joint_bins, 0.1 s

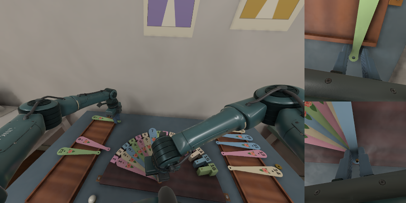R joints 96 12 -112 124 -108 72 -79, 302 3 74, 17 5 -98, 26 -97 0, 14. L joints 82 33 -100 50 94 -74 102, 599 312 31, 0 0 -100, 99 -10 0, 25. Torso joints 385. Base. Camera 118 10 532, 82 10 -56, 11 -99 0

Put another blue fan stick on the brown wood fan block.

128 128 128 128 128 128 128 0 128 128 128 128 128 128 128 58 128 128 128 128
